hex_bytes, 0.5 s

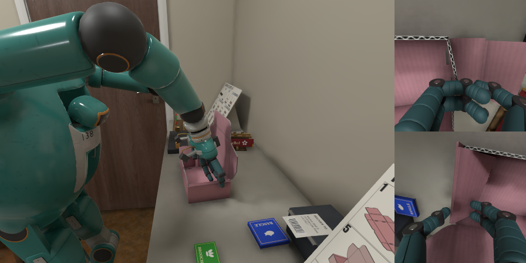R 55 357 557, 31 95 0, -37 12 92, 36, tips 0 -27 146, 12 26 147, -12 26 146. L -9 399 766, 2 98 18, -13 -17 98, 0, tips 0 31 129, 12 23 93, -12 23 90. Base. Camera 425, -1 33 94, 100 2 0

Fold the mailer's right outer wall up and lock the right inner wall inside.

8207E884B92A6513E1B7D8008008008007FB7F4800800800800800800800800800FFF800800800800800800800800800800800800
